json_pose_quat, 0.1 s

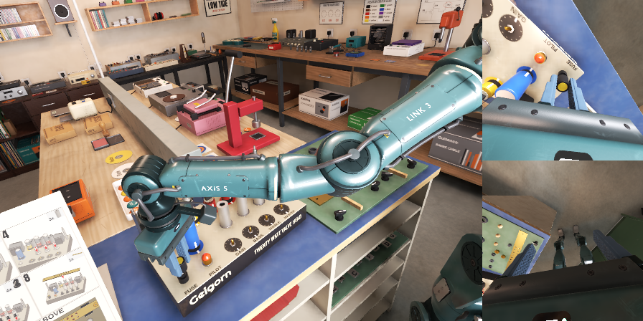R 481 -10 324, 0 0 -100, 0 -100 0, 110. L -177 761 111, 0 -1 -100, -99 14 -1, 22. Base. Camera -475 520 542, 82 24 -52, 21 -97 -12
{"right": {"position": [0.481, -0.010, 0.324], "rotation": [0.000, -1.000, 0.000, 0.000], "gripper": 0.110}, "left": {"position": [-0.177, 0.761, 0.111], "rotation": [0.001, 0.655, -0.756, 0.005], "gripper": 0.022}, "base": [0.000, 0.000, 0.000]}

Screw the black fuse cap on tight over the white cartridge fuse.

{"left": {"position": [-0.176, 0.763, 0.106], "rotation": [-0.002, 0.652, -0.759, 0.002], "gripper": 0.011}}
